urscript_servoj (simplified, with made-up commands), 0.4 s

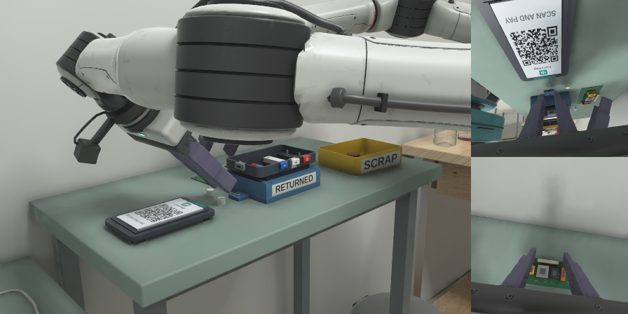R joints 107 -5 -104 68 -104 81 90, 610 36 39, 55 -16 -82, -27 -96 0, 58. L joints 99 46 -101 72 -38 82 -85, 506 168 38, -19 -68 -71, 96 -27 0, 21. Torso joints 221. Base. Camera 97 722 257, 55 -80 -26, -83 -56 -3
right: servoj([1.8684, -0.0829, -1.8119, 1.1885, -1.8109, 1.4209, 1.5683])
right: rq_move(140)
left: servoj([1.7322, 0.8098, -1.7578, 1.2578, -0.6609, 1.4358, -1.4805])
left: rq_move(214)
set_torso([0.221])
set_base([0.000, 0.000, 0.0000])

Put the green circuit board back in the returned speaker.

right: servoj([1.8414, -0.0777, -1.8267, 1.2014, -1.8305, 1.3970, 1.5911])
set_base([0.000, 0.000, 0.0001])
